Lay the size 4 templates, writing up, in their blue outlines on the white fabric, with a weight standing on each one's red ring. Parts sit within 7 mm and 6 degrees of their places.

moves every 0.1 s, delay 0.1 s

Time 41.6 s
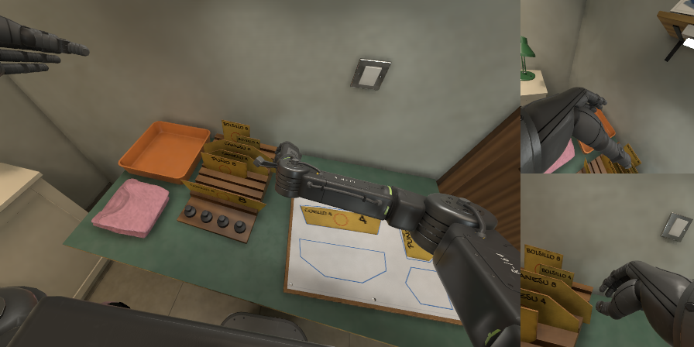C552 R515622362471583547547469583014t513526604i520553605m505553606r491534556l482533550e584589288 L434530330556546569581489442081t513510603i518411604m503411605r489410602l476412586e376532237

R500475499e499476500 L501476499e500476501
R500476499e499476500 L501476499e500476501
R501480499e499477499 L501479498e500476499
R501487499e499483499 Le500482499
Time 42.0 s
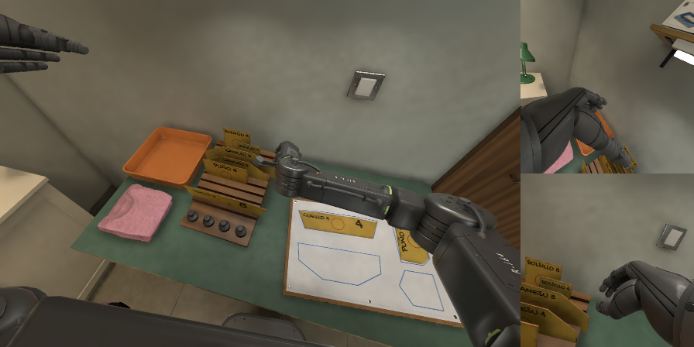C552 R515622362471583547547469583014t513526604i520553605m505553606r491534556l482533550e584589288 L434530330556546569581489442081t513510603i518411604m503411605r489410602l476412586e376532237

L501494498
L501498498
hold
hold
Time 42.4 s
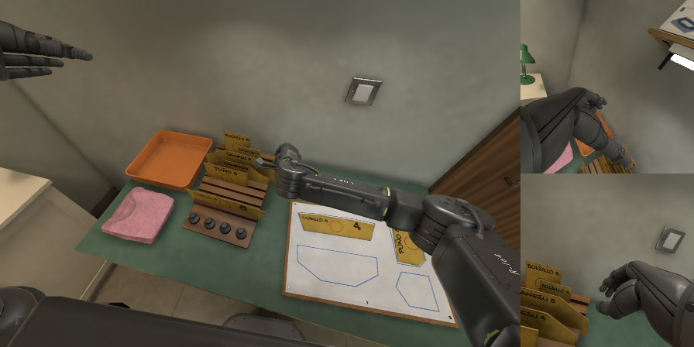C552 R515624362471583548547469583014t513526604i520553605m505553606r491534556l482533550e584589288 L434532330556546569581489442081t513510603i518411604m503411605r489410602l476412586e376531237

hold
hold
B498506500
B494517500
B490531500
